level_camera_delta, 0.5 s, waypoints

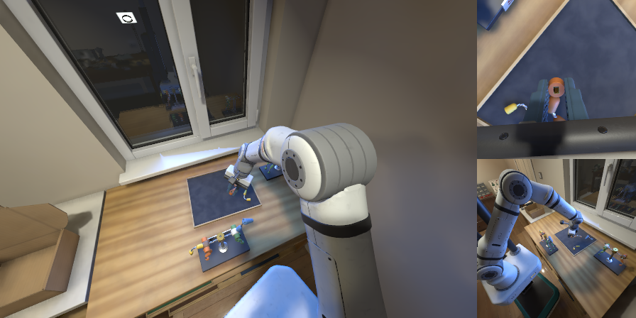R -30 630 384, -32 94 -15, -88 -23 42, 18. Base. Head 52 47. Camera 1547, 0 73 68, 100 0 0

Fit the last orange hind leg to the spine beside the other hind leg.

R623471541476575560482 B500500500 E500500
